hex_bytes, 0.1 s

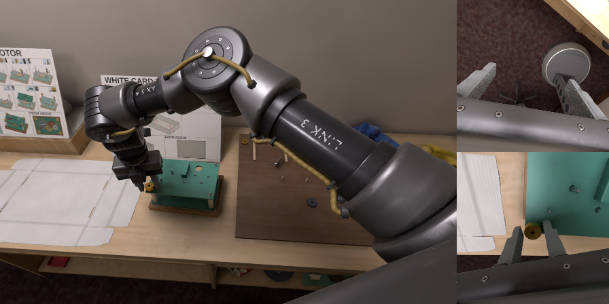R -228 535 349, 0 100 0, 98 0 18, 32. L -510 341 23, 0 100 0, 96 0 29, 110. Base. Head -17 48. Camera 653, 0 75 67, 100 0 0

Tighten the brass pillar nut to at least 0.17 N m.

8008008008037FF562B4B800800800800800800000800800800800800
